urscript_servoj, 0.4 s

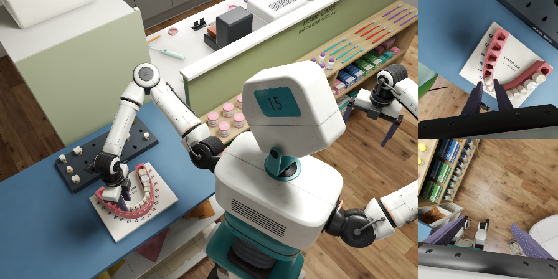R joints 131 35 -103 98 -56 97 -119, 412 -155 293, 0 0 -100, 0 -100 0, 128. L joints 149 58 43 126 72 69 -80, -166 467 109, -1 1 -100, 91 41 0, 31. Torso joints 388. Base. Camera -471 -140 1235, 50 35 -79, 54 -84 -4
servoj([2.2870, 0.6166, -1.8008, 1.7041, -0.9750, 1.6960, -2.0848]) # right
rq_move(0) # right
servoj([2.6000, 1.0208, 0.7464, 2.2028, 1.2627, 1.1972, -1.3913]) # left
rq_move(194) # left
set_torso([0.388])
set_base([0.000, 0.000, 0.0000])

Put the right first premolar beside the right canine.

servoj([2.2863, 0.6166, -1.8011, 1.7030, -0.9752, 1.6959, -2.0859]) # right
servoj([2.4887, 0.9035, 0.8918, 2.2210, 1.2099, 1.1800, -1.1780]) # left
rq_move(182) # left
